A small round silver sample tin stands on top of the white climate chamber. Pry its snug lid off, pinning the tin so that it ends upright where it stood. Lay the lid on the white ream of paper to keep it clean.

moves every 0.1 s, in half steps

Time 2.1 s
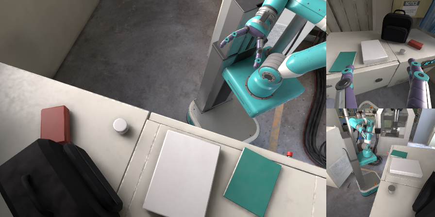C568 R560653358444539427419489557106t500437622i510562623m490562623e642642358

hold
R487504495501502496500
R466510487505504489500
R441516479509508482500
R420524474512512476500
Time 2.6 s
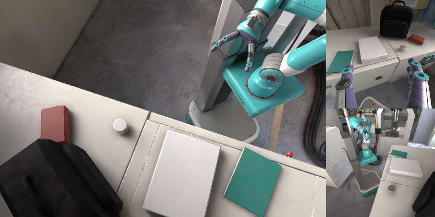C568 R551656355446548431420495559106t500436622i510562623m490562623e642640366

R409530467512516476500
R407536466512516478500
R409540467511514480500
R409542467511514482500
R411544467510514484500
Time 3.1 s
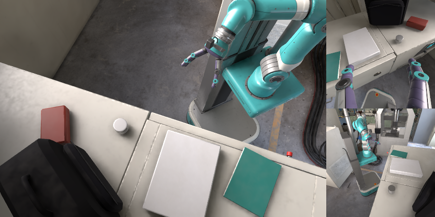C568 R527667346450566444428503569106t500436622i510562623m490562623e623635379

R413546468510514486500t500501500i500499500m500499500
R413548468509514490500t500503501i500497501m500497501
R413552468508512492500t500513504i500490503m500490503
R413554470505512495500t500504500i500496500m500496500
R415554470505514497500t500502499i500498499m500498499
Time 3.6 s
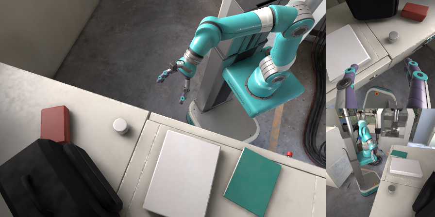C568 R504680338451574455436505577097t500444624i510556625m490556625e599636376

R417554471504514499500i500500498m500500498
R417556471503514503500t500502499i500497499m500497499
R417556471501514504500t500503499
R417556469498514508500t500504500i500495500m500495500
R417558471497514512500t500509500i500496500m500496500
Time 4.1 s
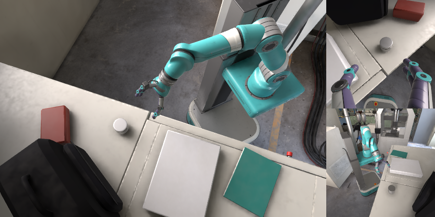C568 R481695331444574462446502584091t500447623i510552623m490552623e578645369

R419560471497516514500t500509500i500495500m500495500
R424554473497516514500t500509500i500491500m500491500
R434546475494514515500i500496500m500496500
R449536481494512515500t500499500i500496500m500496500
R464524489495510511500t500498500i500497500m500497500
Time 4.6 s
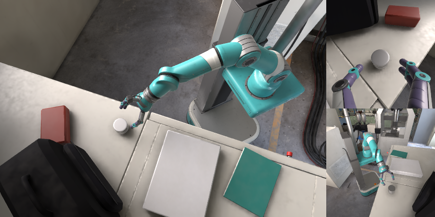C568 R464707325432566467456500590075t500455623i510544623m490544623e565657363

R479514495496506507500t500500499
R492506498t500503500
Rt500505500i500496500m500496500
Rt500512500i500490500m500490500
Rt500502500i500498500m500498500
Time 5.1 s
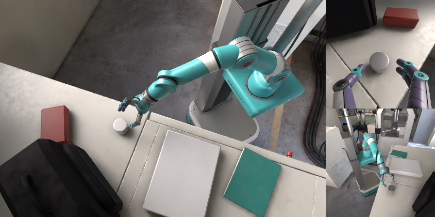C568 R462708324430564467458500591060t500463623i510537623m490537623e564659362

R489506493500500502500t500497500i500503500m500503500
R475518483499500504500
R472534481499500506500
R477546484497502505500
R487544493497502505500
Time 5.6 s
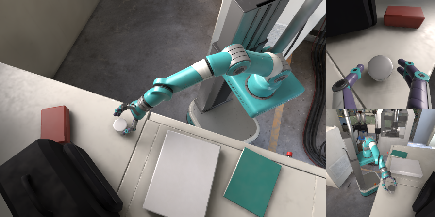C568 R457716321428561467459500591069t500458623i510541623m490541623e559665360

R495536497499500504500
R500522500
hold
hold
Rt500502500
Rt500506500i500496500m500496500
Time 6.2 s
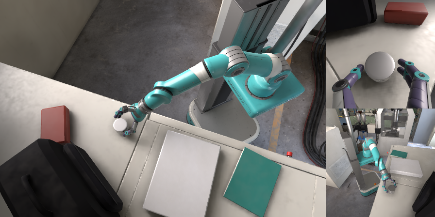C568 R457720321427560467458500591069t500459623i510541623m490541623e558667359

Rt500510500i500491500m500491500
R500500498t500510500i500489500m500489500
Rt500501500i500498500m500498500
Rt500512498i500490499m500490499
Rt500522494i500482497m500483497
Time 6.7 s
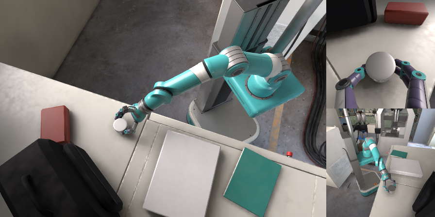C568 R457720320427560467458500591048t500470622i510532623m490531623e558667359

Rt500528491i500477495m500478495
Rt500524492m500481495
R500504500t500527491i500475493m500478494
R500508500
R500512500
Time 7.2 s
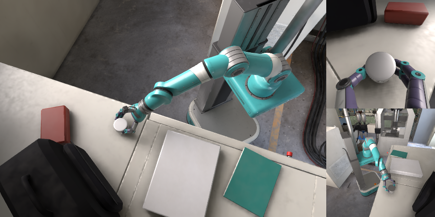C568 R457720320427559467458499591045t500471622i510531623m490529623e558667359

R500514500499498498500
R498514500500498490500
R498514500505498481500
R496512499508498477500
R496512499508498475500
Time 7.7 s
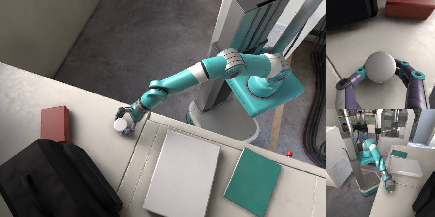C568 R457720320435568468456501590044t500471622i510530623m490529622e556670359

R496512499508496475500
R496512499505498479500
R498512500503500486500i500481496m500477495
hold
hold
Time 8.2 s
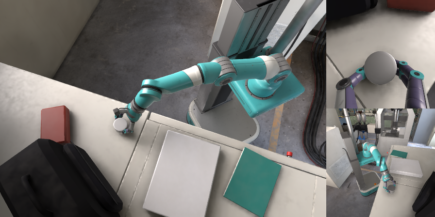C568 R456720320443576470455502589043t500471622i510527622m490529622e551680358

hold
R500506500t500521494i500486497m500482497
R500500502t500515497i500491498m500488498
R500498500t500505499i500497499m500496499
R500500500t500499500i500501500m500501500
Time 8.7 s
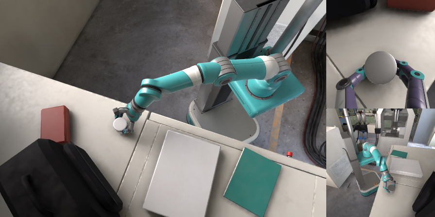C568 R456720320444577470456503590045t500470622i510529623m490530623e551680358

Rt500498500i500501500m500502500
Rt500497500i500502500m500503500
Rt500497500i500504500m500504500
Rt500491500i500510500m500507500
Rt500493500
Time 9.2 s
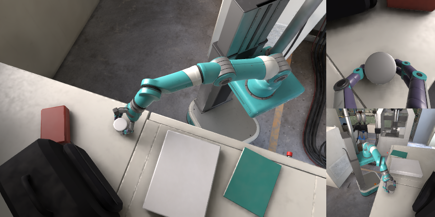C568 R456720320444577470456503590059t500463622i510535623m490536623e551680358

Ri500506500
hold
R500498500
R500494498502496507500
R500490498505492514500
R502484499506492518500
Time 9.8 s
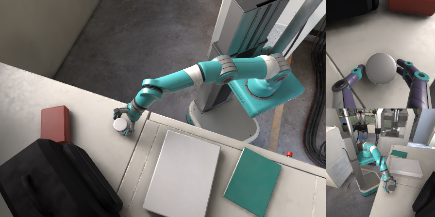C568 R456719320441575469453499588064t500460622i510539623m490539623e552677358

R502482499508492518500
R500484498506492518500
R500488498505494514500
R500492500504496507500
R500496498501498502500
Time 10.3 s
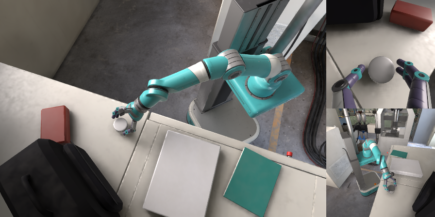C568 R456715320433568469448488585064t500460622i510539623m490539623e556670358

R500500500
hold
hold
Rt500501500i500499500m500499500
R500502502t500505500i500496500m500496500
Rt500504500
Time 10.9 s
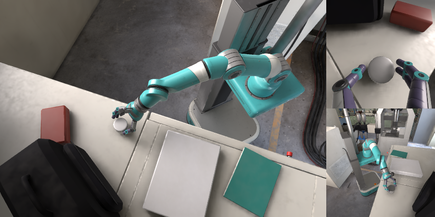C568 R456715320433568469448488585060t500463622i510537623m490537623e556670359

Rt500510500i500489500m500494500
Rt500505500i500495500m500495500
Rt500505500i500495500m500495500
Rt500502500i500499500m500498500
Rt500506499i500496500m500495500
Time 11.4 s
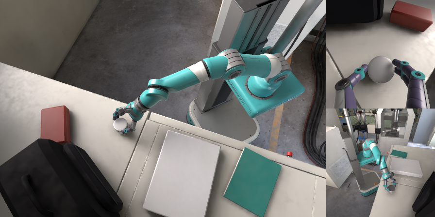C568 R456715320433568469448488585050t500467622i510530623m490534623e556670359

Rt500511498i500493499m500491499
R500498500t500512498i500493499m500490499
R500492500t500512498i500493499m500487499
R500484500i500495499m500486498
R502474499t500511498i500496499m500484498
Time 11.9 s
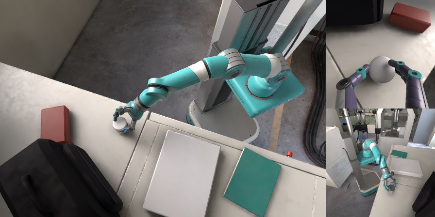C568 R456713320433568469448488585043t500471622i510521622m490535623e556669359

R505468497
R518464486
R531464475
R534476471
R531490475
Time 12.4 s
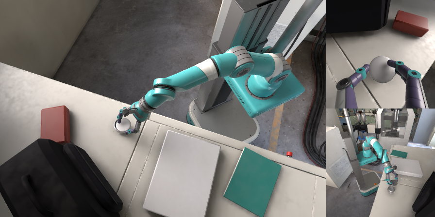C568 R462705315433568469448488585042t500471622i510520621m490535623e561664357

R518498484
hold
hold
hold
R518496486500502500500
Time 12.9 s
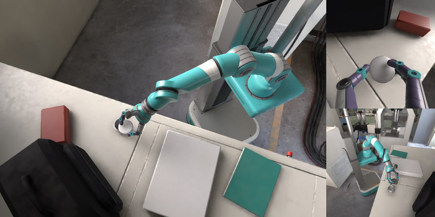C568 R464705313433568469449488585042t500471622i510520621m490535623e563662356

R539492468
R562488450500502500500
R575488438500504500500
R581490434500504500500
R581492434500504500500
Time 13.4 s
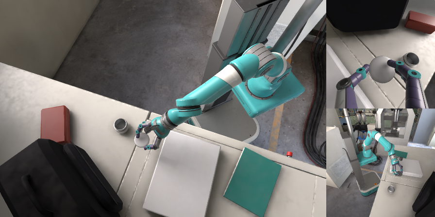C568 R482702299432567471451488586042t500471622i510520621m490535623e574654352

R581494434500504500500
R583498432500506498500
R583502432500506498500
R581504434500506500500
R580510436500506500500
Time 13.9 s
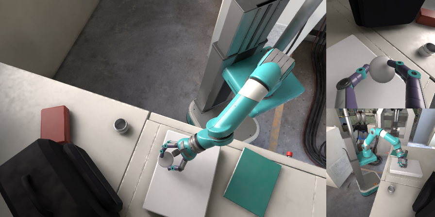C568 R504702281430567475456487589042t500471622i510520621m490535623e585651344

R578518437500506500500t500509498m500485498
R560530449500508498500
R542536463500508498500
R521534481
R508528494
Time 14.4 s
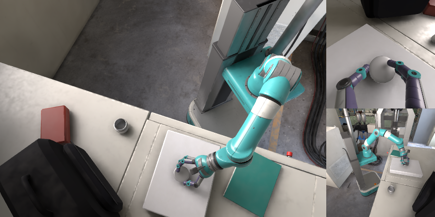C568 R516710271429568479461487591042t500471622i510520621m490535623e589654336

R502520499
R502514500
hold
R500504500500500500500
hold
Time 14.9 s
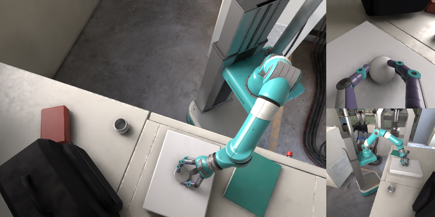C568 R516712270429567478460488591042t500471622i510520621m490535623e589654336

hold
R500500500500500500500
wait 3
Rt500508499m500486499
Rt500503500m500494500
R498502500t500499500i500501500m500501500
Rt500498500i500502500m500502500
hold
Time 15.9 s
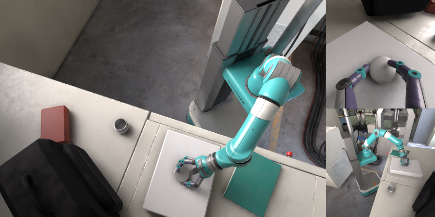C568 R516712271429567478460488591045t500470622i510521621m490538623e589654336

hold
Rt500497500i500503500m500501500
Rt500488500i500515501m500508500
Rt500486501i500516502m500509500
Rt500486500i500513501m500505499
Rt500489500m500498500
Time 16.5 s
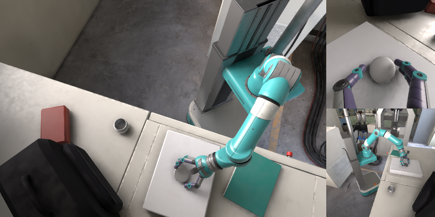C568 R516712271429567478461488591065t500461622i510536623m490545623e589654336

Rt500491499i500503500m500495500
Rt500490499i500505500m500498500
R500494498t500487499i500508500m500503500
R502480499t500491500i500504500m500501500
R508456502t500492500i500510500m500509500
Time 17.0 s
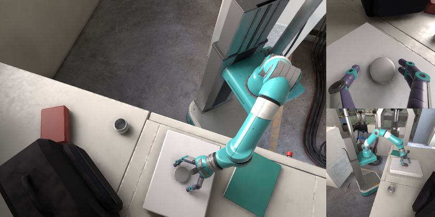C568 R516710270429567478460488591082t500448621i510543623m490544623e590654336

R517434506t500490500i500517500m500516500
R527428509t500490501i500514501m500514501
R532432510i500509501m500510500
R534444511i500505500m500505500
R531458510m500503499
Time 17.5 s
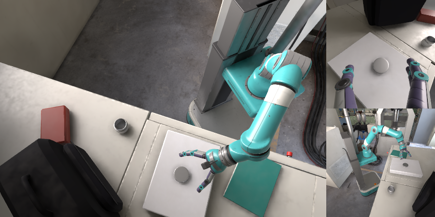C568 R523693273429567478460488591106t500436622i510561624m490561624e595648342

R519476507i500502499
hold
hold
R500500498
hold
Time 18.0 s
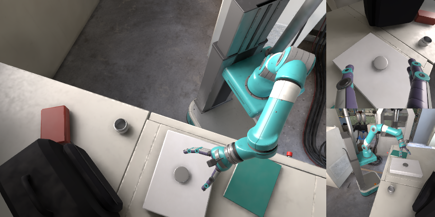C568 R526690273429567478460488591106t500436622i510562623m490563623e597646343

R500500500
hold
hold
hold
hold
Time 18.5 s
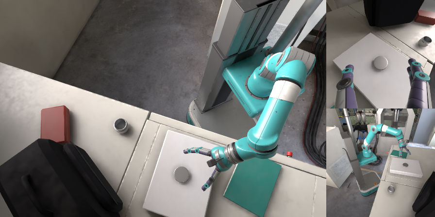C568 R526690273429567478460488591106t500436622i510563623m490563623e597646343

hold
hold
hold
hold
hold
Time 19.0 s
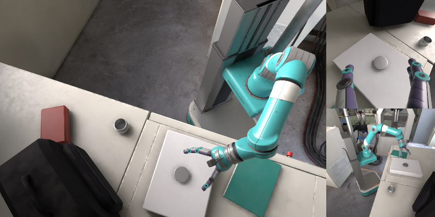C568 R526690273429567478460488591106t500436622i510563623m490563623e597646343

done
